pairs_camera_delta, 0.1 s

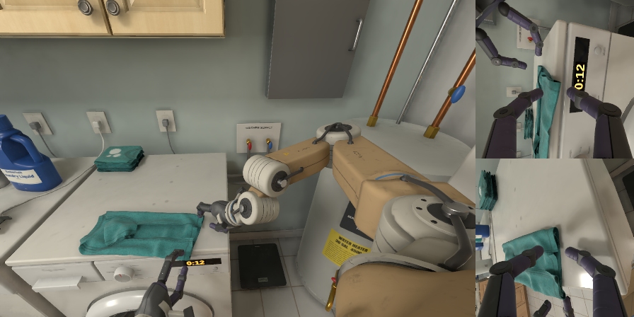R -91 185 571, -57 36 74, 69 70 19, 32, tips 0 -25 146, 0 23 146. L -145 272 495, 17 -26 95, 12 96 25, 35, tips 0 26 146, 0 -25 147. Base. Head -45 31. Camera 499, 0 -85 -52

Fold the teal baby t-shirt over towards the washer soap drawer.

R: grip=-1 thumb thumb_x=+0 thumb_y=+0 thumb_z=+0 index index_x=+0 index_y=-1 index_z=+0 | L: position x=+1 y=-3 z=+6 grip=-1 thumb thumb_x=+0 thumb_y=+0 thumb_z=+0 index index_x=+0 index_y=-1 index_z=+0 | base forward=+0 left=+0 turn_left=+0.0
